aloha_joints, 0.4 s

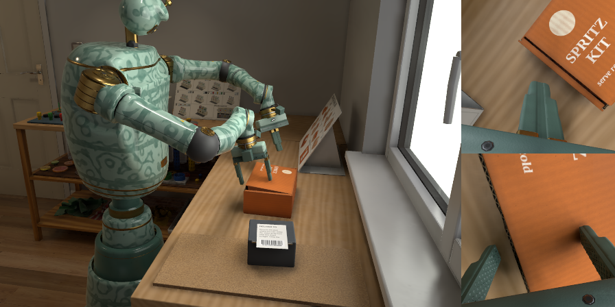R joints 72 8 -84 92 88 -112 31, 464 25 91, 25 -2 -97, 97 -5 25, 88. L joints 90 52 -97 107 91 -69 10, 530 212 146, 34 -21 -92, -88 -40 -23, 0. Torso joints 340. Base. Camera 591 -1223 610, -16 93 -32, 99 17 1
[1.575, 0.914, -1.686, 1.860, 1.588, -1.200, 0.175, 0.00, 1.259, 0.133, -1.472, 1.603, 1.531, -1.953, 0.547, 0.80, 0.340, 0.000, 0.000, 0.000]

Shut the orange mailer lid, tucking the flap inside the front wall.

[1.644, 0.653, -1.714, 1.499, 1.963, -1.501, -0.184, 0.00, 1.226, 0.136, -1.488, 1.599, 1.461, -1.914, 0.527, 0.80, 0.340, 0.000, 0.000, 0.000]
